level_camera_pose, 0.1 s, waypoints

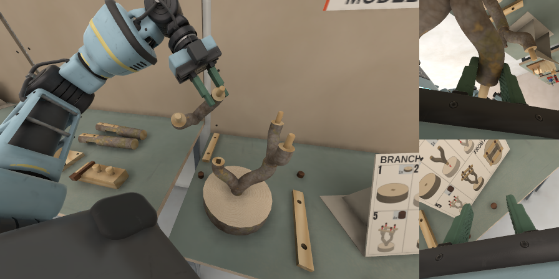R 545 189 -32, 47 73 50, 72 1 -69, 50. L 18 116 336, 54 76 -35, 80 -34 50, 31. Base. Head 41 36. Camera 514, 0 59 81, 100 0 0
R636547242547573550572501431050 L505529334554576465580466550031 B500500500 E500500

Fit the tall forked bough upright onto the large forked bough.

R636547242547573550572501430051 L507533337578550462556473579001 E497501
